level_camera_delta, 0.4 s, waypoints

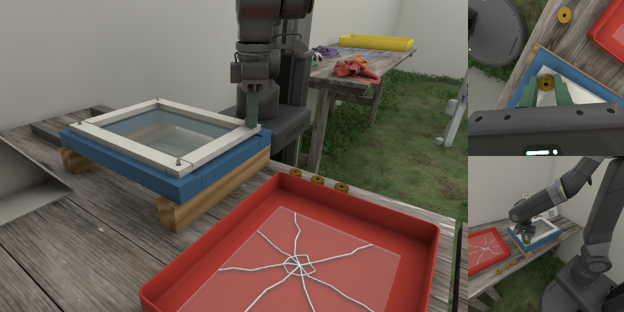R 38 218 590, 0 100 0, 1 0 -100, 25. Base. Camera 336, 0 46 89, 100 -1 0

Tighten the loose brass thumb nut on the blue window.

R499500500500602500475 B500500500
